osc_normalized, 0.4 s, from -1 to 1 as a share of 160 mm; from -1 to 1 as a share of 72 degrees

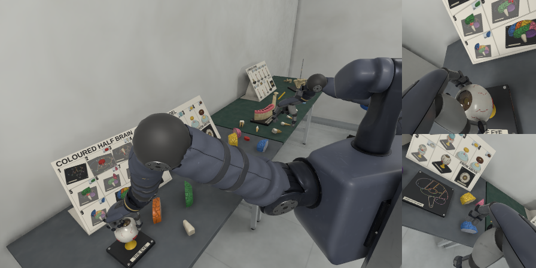R 543 -85 262, 0 0 -100, 87 50 0, 69, tips 15 5 124, 24 88 125, 6 89 125, -10 40 66, -21 40 59. L 266 628 104, 0 0 -100, -43 -90 0, 71, tips 20 -5 124, 24 -90 126, 5 -90 126, -10 -43 56, -22 -42 51. Base. Camera -327 489 730, 86 -18 -47, -23 -97 -4

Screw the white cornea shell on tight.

[0.000, 0.000, 0.000, 0.000, 0.000, 0.000, -0.43, 0.000, 0.000, 0.000, 0.000, 0.000, 0.000, 0.000, 0.000, 0.000, 0.000, 0.000, 0.000, 0.000, 0.000, 0.000, 0.003, 0.004, 0.008, 0.000, 0.000, 0.000, -0.54, 0.088, 0.129, 0.012, -0.003, -0.083, -0.003, -0.012, -0.075, 0.006, 0.000, 0.000, 0.000, 0.000, 0.000, 0.000, 0.000, 0.000, 0.001]
